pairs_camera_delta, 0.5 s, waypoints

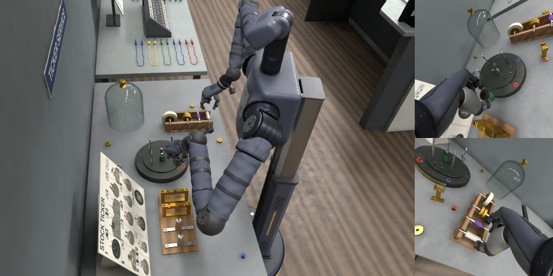R 8 -156 1878, -8 71 70, -99 3 -14, 23, tips 15 21 124, 15 73 125, 7 44 74, -10 40 66, -21 39 59. L -123 89 1536, -7 71 70, 77 49 -41, 10, tips 16 -29 124, 15 -64 125, 6 -45 62, -10 -43 56, -22 -42 51. Base. Camera 1311, 8 -71 -70

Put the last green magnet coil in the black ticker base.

R: position x=+0 y=+0 z=+0 grip=-1 thumb thumb_x=+0 thumb_y=+0 thumb_z=+0 index index_x=+0 index_y=-1 index_z=+0 middle middle_x=+0 middle_y=+0 middle_z=+0 ring ring_x=+0 ring_y=+0 ring_z=-1 little little_x=+0 little_y=+0 little_z=+0 | L: position x=-62 y=-88 z=+61 rotation rx=+1.3 ry=-11.1 rz=-11.0 grip=-10 thumb thumb_x=+0 thumb_y=-16 thumb_z=-5 index index_x=+2 index_y=+15 index_z=-5 middle middle_x=+0 middle_y=+0 middle_z=+0 ring ring_x=+0 ring_y=+0 ring_z=+0 little little_x=+1 little_y=+1 little_z=+1 | base forward=+0 left=+0 turn_left=+0.0
